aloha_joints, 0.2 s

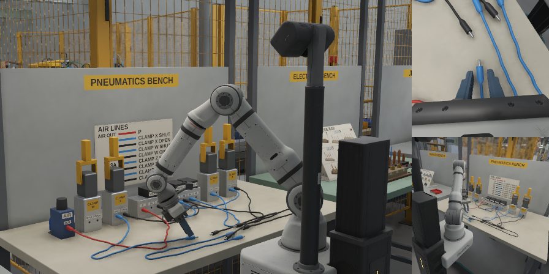R joints -36 34 111 -17 62 159, 420 190 32, -20 -46 -86, -93 37 1, 24. Torso joints 479. Base. Camera -955 1321 633, 74 -65 -15, -66 -75 0
[-0.628, 0.602, 1.934, -0.296, 1.088, 2.779, 0.22, 0.479, 0.000, 0.000, 0.000]

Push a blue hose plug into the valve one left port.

[-0.628, 0.628, 1.938, -0.302, 1.057, 2.789, 0.22, 0.479, 0.000, 0.000, 0.000]
